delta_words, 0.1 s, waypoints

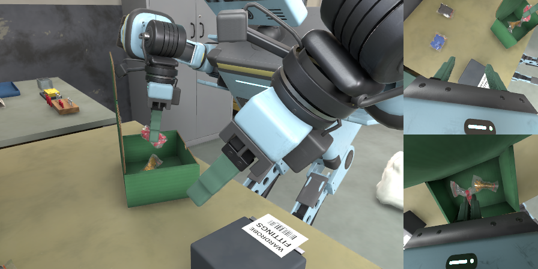R -108 258 641, -15 98 -12, -18 9 98, 3. L 20 165 295, -52 78 34, 55 -1 84, 70. Base. Camera 1143, 0 37 93, 100 0 0

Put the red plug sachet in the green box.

R down 37 tipaway 0 close 3 L left 1 up 1 tipaway 0 B500499500
